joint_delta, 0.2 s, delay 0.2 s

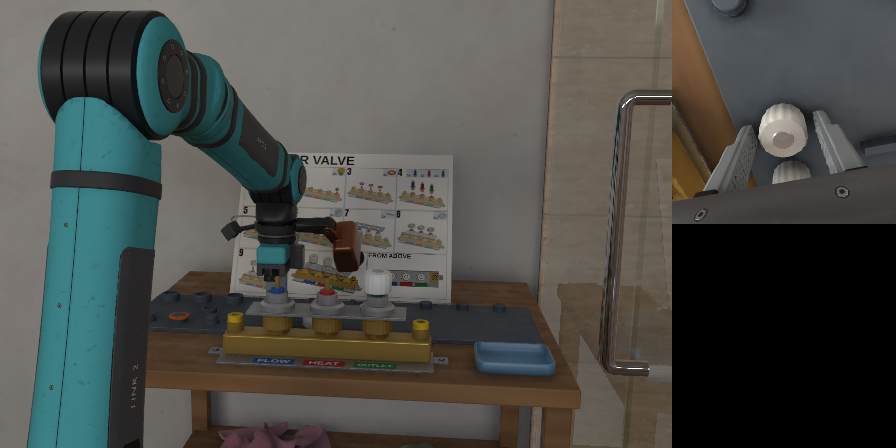R joints 20 8 104 0 68 83, 681 -225 29, 0 0 -100, 97 -23 0, 55. Camera -603 -155 421, 97 -13 -19, -13 -99 1

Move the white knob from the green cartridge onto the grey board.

R508481466500554492500
